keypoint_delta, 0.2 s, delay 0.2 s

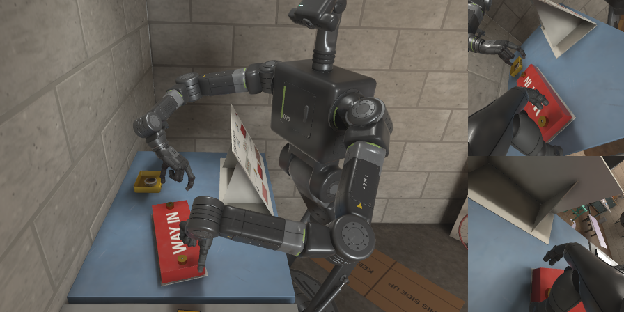R -183 646 963, -11 99 -9, 97 9 -21, 76, tips 15 1 124, 24 92 125, 7 93 125, -9 40 65, -21 39 59. L -73 647 636, -12 99 -6, 18 -4 -98, 76, tips 15 -1 124, 24 -92 125, 6 -93 125, -10 -40 66, -21 -39 60. Base. Camera 750, 1 49 87, 100 -3 0

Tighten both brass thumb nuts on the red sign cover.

R536492578482490534444494441t500500500i500500500m500500500r500500499l500500500 L588492478481488475450494476t500500500i500499500m500499500r500500500l500500500 B500500500
